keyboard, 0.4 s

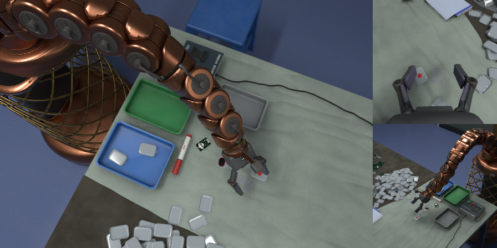R 183 841 103, 44 68 -58, -80 0 -60, 83. Camera 910, -1 95 31, 100 1 0

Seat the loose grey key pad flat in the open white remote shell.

> a1 f30 s4 q1 x47
